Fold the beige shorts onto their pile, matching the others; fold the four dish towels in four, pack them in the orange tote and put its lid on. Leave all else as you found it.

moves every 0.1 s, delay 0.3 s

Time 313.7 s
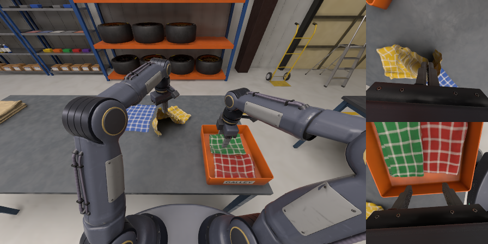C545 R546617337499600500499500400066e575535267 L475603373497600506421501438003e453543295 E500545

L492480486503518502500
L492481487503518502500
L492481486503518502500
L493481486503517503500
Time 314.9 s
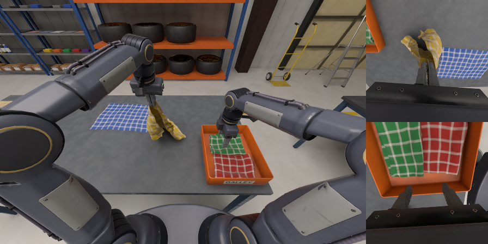C545 R547617337499600500499500400066e575535268 L466579358498598522401495511003e437534273 E500545

L494481491504516506500
L494481492505516507500
L495481492505516508500
L495480492505516508500
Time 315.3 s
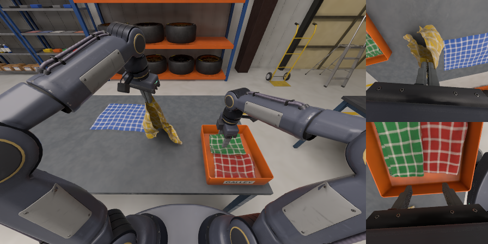C545 R547617337499600500499500400066e575535268 L464572354499596526407490536003e433533269 E500545

L495481492505516507500
L495481492505516507500
L495481492505516508500
L495481493505516508500
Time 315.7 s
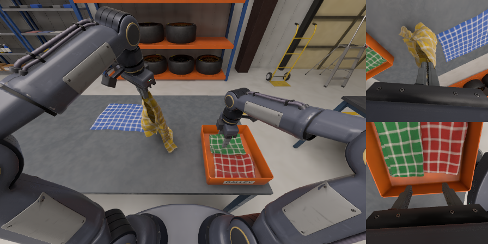C545 R547617337499600500499500400066e575535268 L462564351496594533419477555003e431533265 E500545

L496482494505516507500
L496482494505515507500
L496482494505516507500
L496481494505516508500
